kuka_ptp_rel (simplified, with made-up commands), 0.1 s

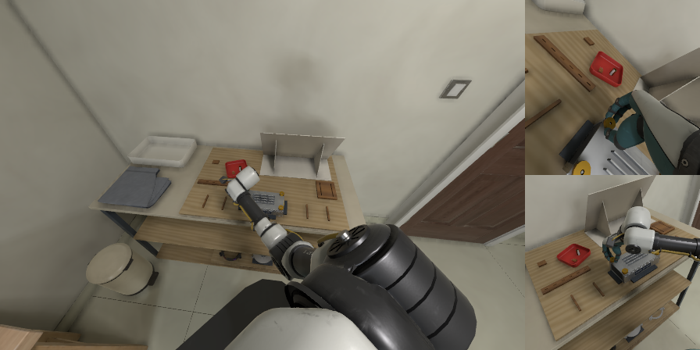R joints 19 8 77 -13 -66 36, 542 -349 80, 0 1 -100, 82 -57 -1, 15, tips 14 33 124, 24 62 125, 6 62 125, -10 40 59, -21 40 53. Torso joints 456. Base. Head -39 45. Camera 55 -55 760, 54 -44 -71, -63 -78 0

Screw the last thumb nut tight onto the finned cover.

PTP_REL {A1 3.15, A2 -1.52, A3 -5.28, A4 -5.28, A5 -4.35, A6 11.62}
GRIP(0.0)
SET_thumb({thumb_x -0.2, thumb_y -1.1, thumb_z 0.5})
SET_index({index_x 0.0, index_y 1.1, index_z 0.5})
